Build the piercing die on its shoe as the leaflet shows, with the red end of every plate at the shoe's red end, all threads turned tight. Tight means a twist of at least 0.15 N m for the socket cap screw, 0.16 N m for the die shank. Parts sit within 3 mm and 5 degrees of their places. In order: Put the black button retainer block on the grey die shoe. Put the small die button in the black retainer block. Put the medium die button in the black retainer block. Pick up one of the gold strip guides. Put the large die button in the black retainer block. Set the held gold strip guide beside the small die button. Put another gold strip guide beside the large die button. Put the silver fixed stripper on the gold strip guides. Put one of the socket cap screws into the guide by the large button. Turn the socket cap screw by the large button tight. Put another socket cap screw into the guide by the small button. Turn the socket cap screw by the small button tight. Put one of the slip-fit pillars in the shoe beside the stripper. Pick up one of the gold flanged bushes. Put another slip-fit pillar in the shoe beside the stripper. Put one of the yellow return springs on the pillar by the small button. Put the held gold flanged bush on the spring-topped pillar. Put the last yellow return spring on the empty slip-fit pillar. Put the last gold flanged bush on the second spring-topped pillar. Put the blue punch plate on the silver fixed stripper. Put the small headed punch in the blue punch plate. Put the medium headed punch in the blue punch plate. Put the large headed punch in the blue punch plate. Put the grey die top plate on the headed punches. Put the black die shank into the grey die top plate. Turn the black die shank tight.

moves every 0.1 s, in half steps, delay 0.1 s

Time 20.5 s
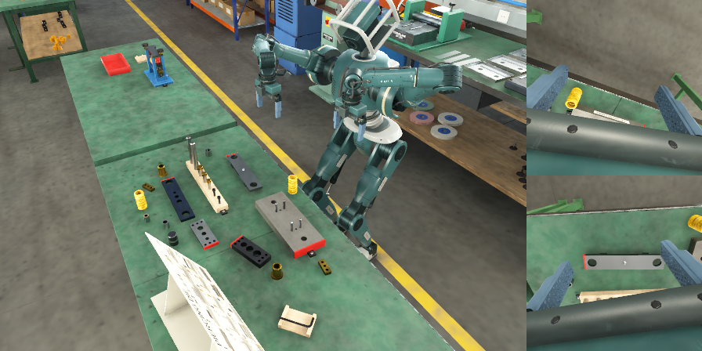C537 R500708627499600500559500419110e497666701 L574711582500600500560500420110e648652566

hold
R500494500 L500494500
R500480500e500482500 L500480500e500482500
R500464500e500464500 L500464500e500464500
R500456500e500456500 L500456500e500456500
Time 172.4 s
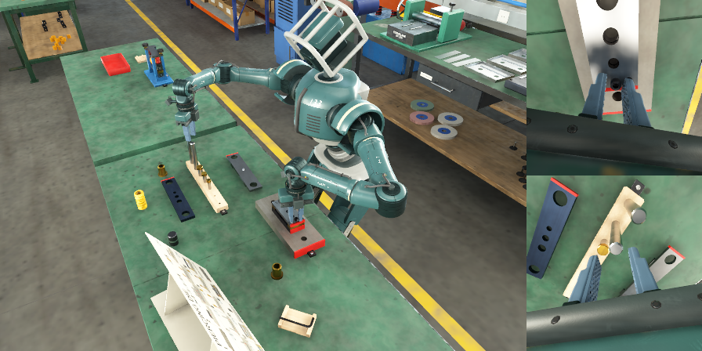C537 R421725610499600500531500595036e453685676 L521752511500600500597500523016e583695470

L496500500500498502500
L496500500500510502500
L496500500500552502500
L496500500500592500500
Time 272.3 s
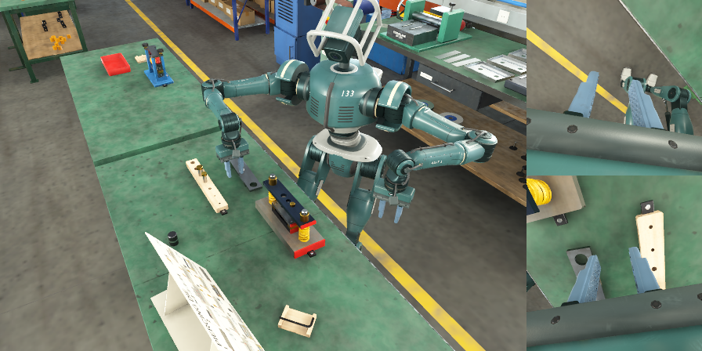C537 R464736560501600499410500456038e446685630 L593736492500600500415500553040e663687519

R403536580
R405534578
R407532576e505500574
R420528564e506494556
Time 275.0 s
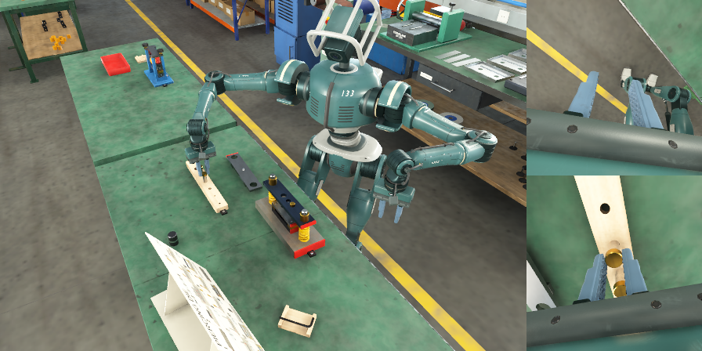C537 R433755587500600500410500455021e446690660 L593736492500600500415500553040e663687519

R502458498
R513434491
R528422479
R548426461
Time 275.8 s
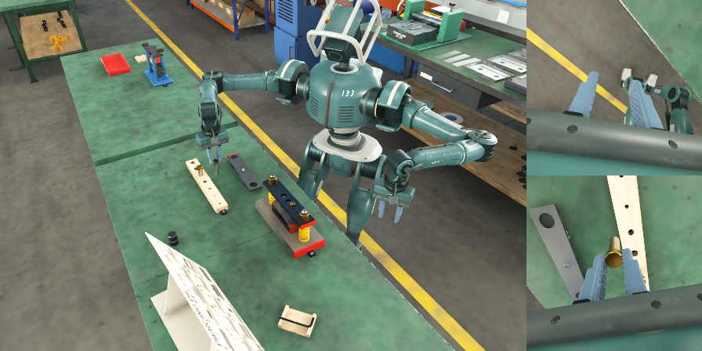C537 R450731573500600500410500456021e445685650 L593736492500600500415500553040e663687519

R593466426e507484411
R593468426e515480406
R593468426
R593468428500500500500
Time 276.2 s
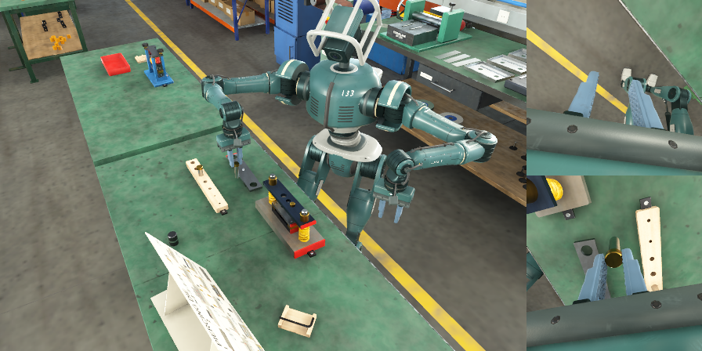C537 R471723557499600500410500456021e446680629 L593736492500600500415500553040e663687519

R595468426
R593470426
R595470426
R593474428
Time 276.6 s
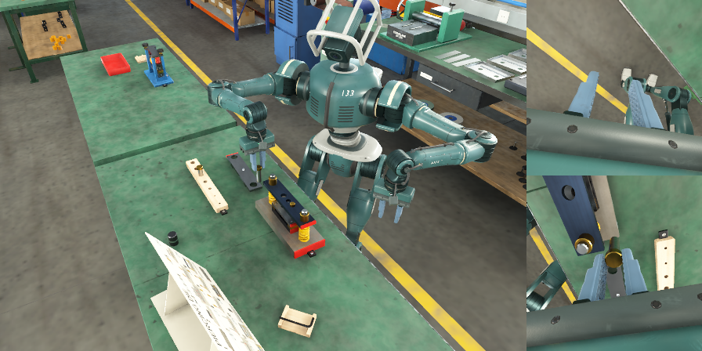C537 R492717540499600500410500456021e455676607 L593736492500600500415500553040e663687519

R590484431
R580504438
R563520450500500500500
R537534470
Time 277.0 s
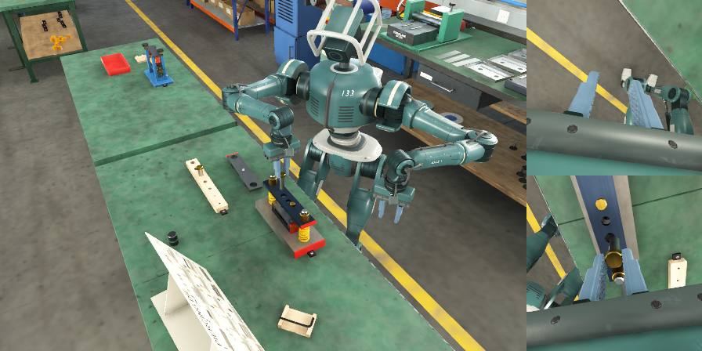C537 R511715526499600500410500456021e470673589 L593736492500600500415500553040e663687519

R515538486
R504524496
R500508500
hold
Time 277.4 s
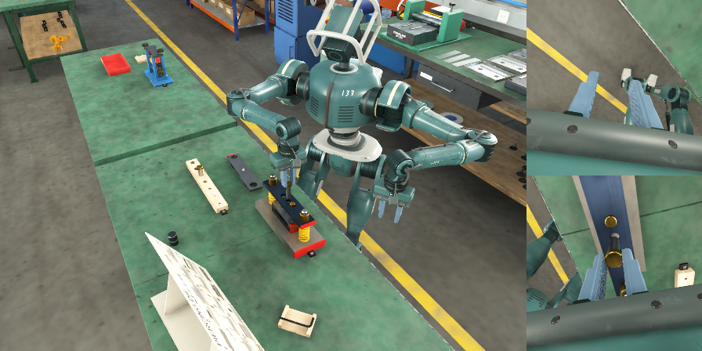C537 R515721523500600500410500456021e475676585 L593736492500600500415500553040e663687519

hold
hold
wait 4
R498508502496500496500
R496518502493500495500
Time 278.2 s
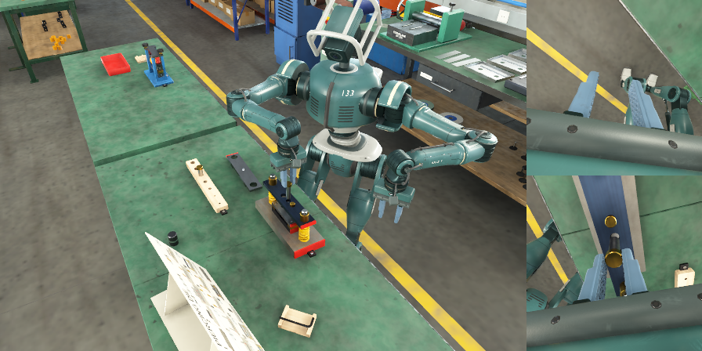C537 R514722523500600500410500456021e474676585 L593736492500600500415500553040e663687519

R496518500
R500514500
R502508500
hold
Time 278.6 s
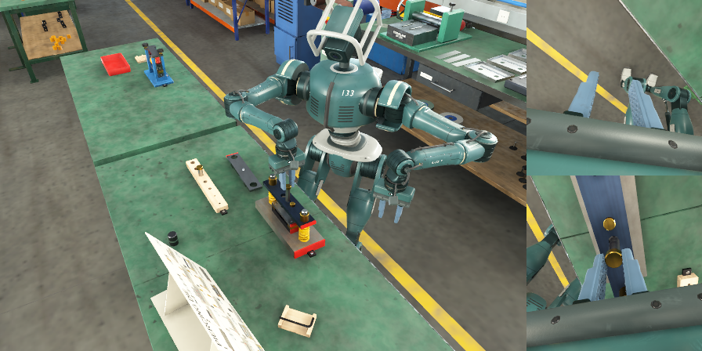C537 R514724523501600497410500456021e472679587 L593736492500600500415500553040e663687519

hold
R500502500
R500496500
hold
R502498502
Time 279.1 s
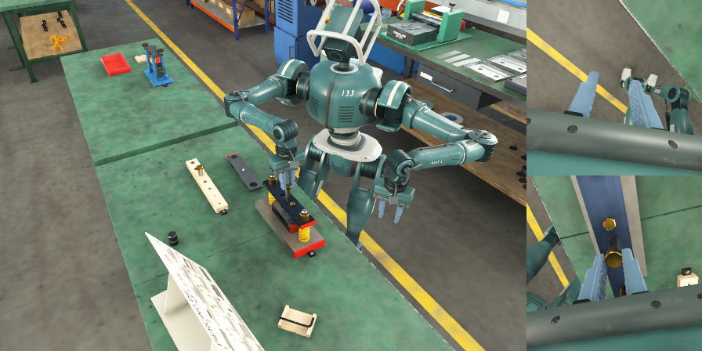C537 R514724523502600497410501456021e472678586 L593736492500600500415500553040e663687519

R502504502
R502508500
R500506500
hold
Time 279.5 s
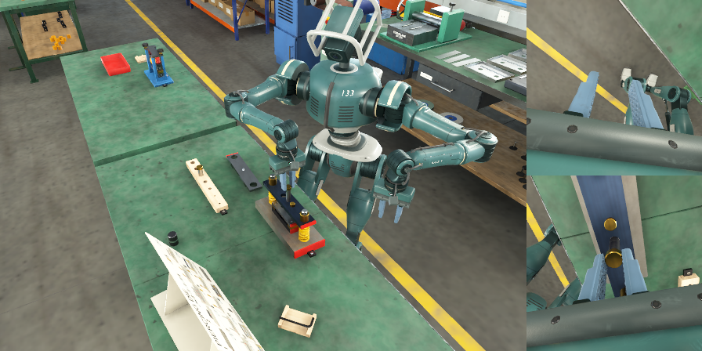C537 R514725523502600498410501456021e472679586 L593736492500600500415500553040e663687519

hold
R500514500502500500500
R500532500
R500544500
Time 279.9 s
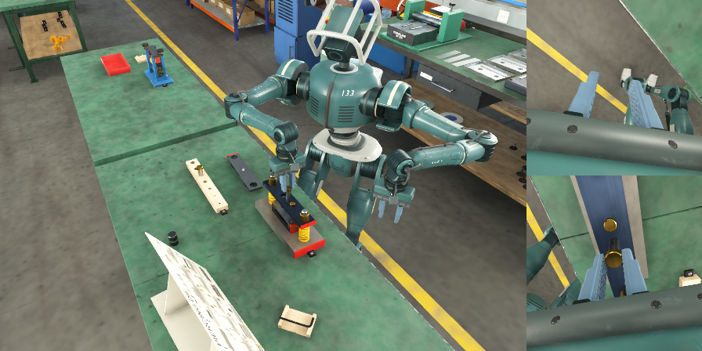C537 R514728523502600498410501456021e472680586 L593736492500600500415500553040e663687519

R500544500502500500500
R500534500
R500524500
R500518500
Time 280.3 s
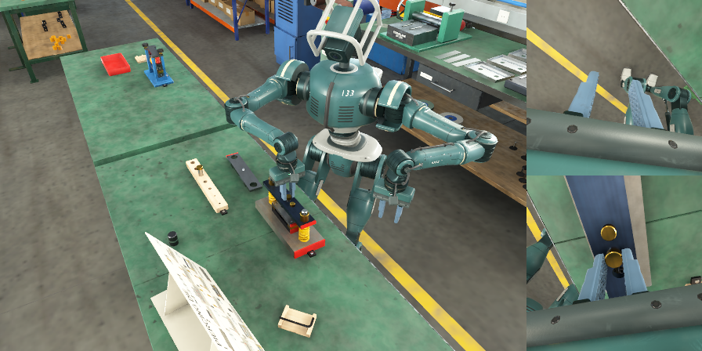C537 R514736523502600499410502456021e472684586 L593736492500600500415500553040e663687519

R500514500
R500508500
hold
hold
R500502500500500500511
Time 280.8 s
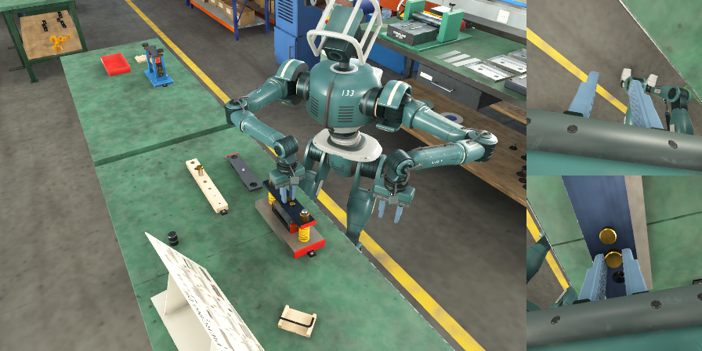C537 R514739523502600499410501456021e472686586 L593736492500600500415500553040e663687519

hold
R500502500
hold
R500488500
